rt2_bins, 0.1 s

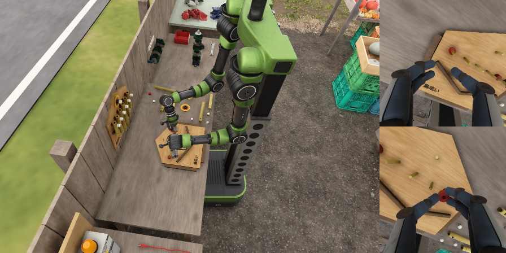R 403 11 896, 2 -5 -100, 54 -84 5, 10, tips 0 -14 144, 12 13 146, -12 13 147. L 390 205 911, 0 0 -100, 27 -96 0, 30, tips 0 24 145, 12 -23 146, -12 -23 147. Base. Camera 346 1009 2225, -4 -61 -79, -100 1 4

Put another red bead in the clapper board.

0 128 130 124 128 128 128 255 128 128 128 128 128 128 128 128 128 128 128 128 128 128 128 194 128 128 128 128 128 128 128 128 128 128 128 128
